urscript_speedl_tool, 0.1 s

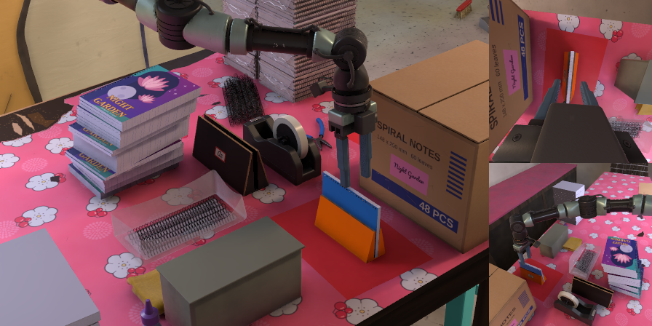R 169 784 1164, 6 99 -9, -82 0 -58, 39. Camera 940, -2 54 84, 100 4 0

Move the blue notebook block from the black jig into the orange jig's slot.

speedl(in_tool([-0.050, 0.032, -0.151, 0.03, 0.01, 0.00]), a=5)
rq_move(28)
